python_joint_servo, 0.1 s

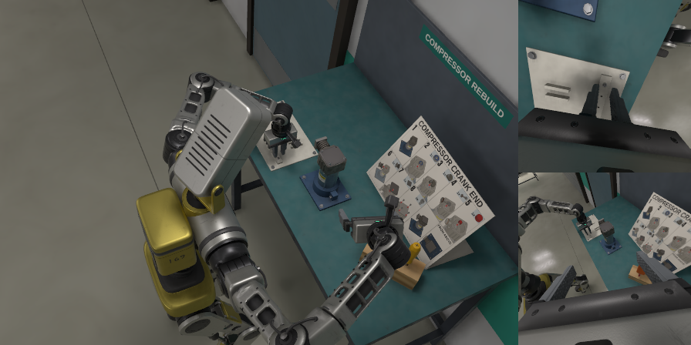R joints 0 120 20 103 -14 65 -54, 394 -229 1253, 28 76 -59, 94 -34 0, 110. L joints 76 61 -90 101 -99 79 -49, 434 303 854, 1 0 -100, -100 -1 -1, 21. Torso joints 404. Base. Camera -154 -715 2343, 26 52 -81, 91 -41 3
right.servo_j([0.002, 2.096, 0.353, 1.802, -0.241, 1.127, -0.944])
right.gripper.move(0.110)
left.servo_j([1.322, 1.070, -1.563, 1.767, -1.731, 1.382, -0.853])
left.gripper.move(0.021)
torso.move(0.404)
base.move(0.000, 0.000, 0.000)

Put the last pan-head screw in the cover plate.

left.servo_j([1.316, 1.067, -1.565, 1.763, -1.735, 1.376, -0.851])
